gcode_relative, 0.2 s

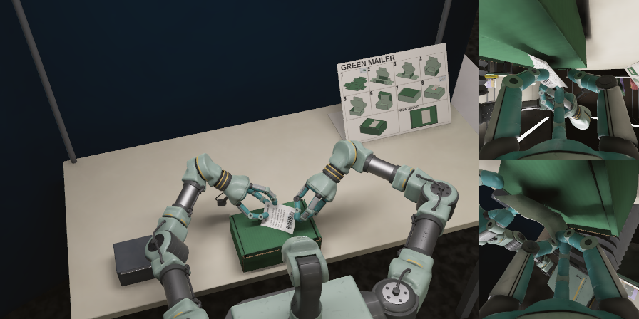R 471 -151 139, -30 74 -60, -89 -45 -11, 0, tips 0 -1 144, 10 -4 145, 6 8 141. L 551 -85 124, -36 -74 -57, 90 -11 -42, 36, tips 0 25 147, 23 -13 146, -23 -13 146. Base. Camera -491 229 1409, 69 -16 -70, -26 -96 -4

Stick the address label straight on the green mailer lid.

T1 G91 G1 X0.0 Y0.0 Z0.0 A0.0 B0.0 C0.0 S0.1
T2 G91 G1 X1.5 Y-0.9 Z-1.2 A0.0 B0.0 C0.0 S27.9
T2 M100 (thumb) 0.0 -1.6 0.8
T2 M100 (index) -1.3 0.7 0.0
T2 M100 (middle) 1.3 0.7 0.0
